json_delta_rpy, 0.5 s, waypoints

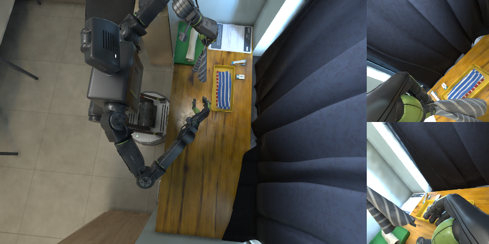R 428 -39 960, -24 91 -34, 97 25 0, 35, tips 15 22 125, 21 72 126, 4 72 125, -12 72 122, -27 74 110. L 432 165 1171, 3 11 -99, -99 13 -1, 0, tips 14 -40 125, 19 -51 126, 5 -49 125, -13 -47 122, -28 -49 109. Base. Camera 367 -360 1922, -2 20 -98, 100 8 0

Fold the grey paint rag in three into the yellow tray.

{"right": {"position": {"x": -0.2, "y": -0.1, "z": 0.0}, "grip": 0.37, "thumb": {"thumb_x": 0.2, "thumb_y": -0.7, "thumb_z": 0.2}, "index": {"index_x": 0.0, "index_y": 0.1, "index_z": 0.0}, "middle": {"middle_x": 0.0, "middle_y": -0.6, "middle_z": 0.1}, "ring": {"ring_x": 0.0, "ring_y": 0.2, "ring_z": 0.0}, "little": {"little_x": 0.1, "little_y": 0.2, "little_z": 0.0}}, "left": {"position": {"x": 1.8, "y": 9.9, "z": -1.0}, "rotation": {"roll": 14.6, "pitch": -2.3, "yaw": -1.4}, "thumb": {"thumb_x": 3.7, "thumb_y": -24.7, "thumb_z": -10.4}, "index": {"index_x": 0.5, "index_y": 14.3, "index_z": -5.6}, "middle": {"middle_x": 0.2, "middle_y": 6.0, "middle_z": -2.9}, "ring": {"ring_x": 0.0, "ring_y": -0.7, "ring_z": 0.0}}, "base": {"forward": 0.1, "left": 0.0, "turn_left": 0.0}}
